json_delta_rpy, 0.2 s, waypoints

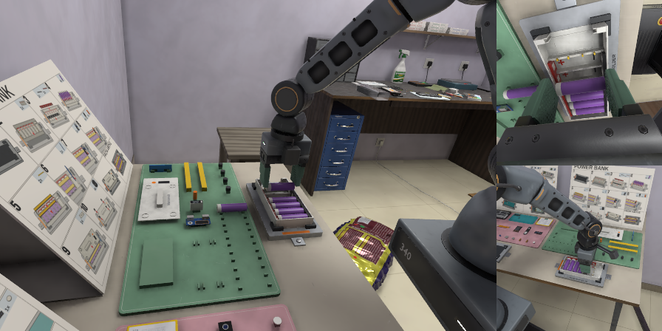R 408 -217 865, 0 0 -100, -99 -15 0, 64. Base. Camera 555 385 1192, -10 -89 -44, -99 7 9

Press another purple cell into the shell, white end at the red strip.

{"arm": {"position": {"x": 0.2, "y": 0.2, "z": -1.2}, "grip": 0.57}, "base": {"forward": 0.1, "left": 0.0, "turn_left": 0.0}}
